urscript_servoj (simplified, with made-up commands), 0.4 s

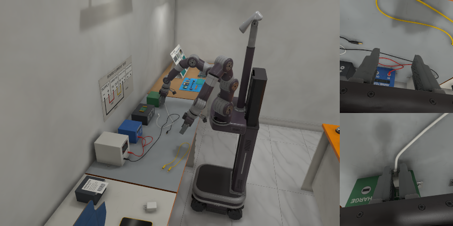R joints -1 54 -1 86 0 32 1, 581 -183 841, 17 0 -99, 0 100 0, 15. L joints 50 -10 25 135 55 23 -100, 292 352 958, 42 0 -91, 0 100 -1, 59. Torso joints 653. Base. Camera 49 1699 1869, 21 -84 -50, -97 -25 2
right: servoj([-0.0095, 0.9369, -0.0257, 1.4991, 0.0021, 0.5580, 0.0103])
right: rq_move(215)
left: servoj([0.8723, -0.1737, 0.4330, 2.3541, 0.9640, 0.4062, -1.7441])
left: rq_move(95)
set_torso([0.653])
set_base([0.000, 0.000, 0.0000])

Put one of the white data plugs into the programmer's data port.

right: servoj([-0.0089, 0.9283, -0.0221, 1.5101, 0.0007, 0.5487, 0.0121])
right: rq_move(255)
left: servoj([0.8490, -0.1748, 0.4330, 2.3580, 0.9638, 0.3975, -1.7365])
